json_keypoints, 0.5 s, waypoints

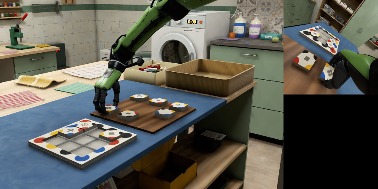R 139 -683 28, 0 0 -100, 98 20 0, 48, tips 15 15 124, 24 78 126, 6 78 125, -10 41 58. Base. Camera 739 240 411, -60 -74 -29, -77 63 0
{"arm": {"points": [139.4, -683.2, 148.4, 105.9, -689.5, 28.4, 172.6, -675.7, 28.3], "thumb": [15.0, 15.3, 124.4], "index": [24.0, 78.3, 125.5], "middle": [6.0, 78.5, 125.2], "ring": [-10.3, 41.4, 58.0]}, "base": [0.0, 0.0, 0.000]}

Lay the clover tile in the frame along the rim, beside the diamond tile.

{"arm": {"points": [139.8, -683.6, 201.9, 113.3, -688.5, 82.0, 165.8, -677.6, 81.9], "thumb": [17.8, 45.4, 117.4], "index": [22.1, 62.2, 122.5], "middle": [6.3, 64.5, 121.2], "ring": [-10.3, 42.0, 56.8]}}
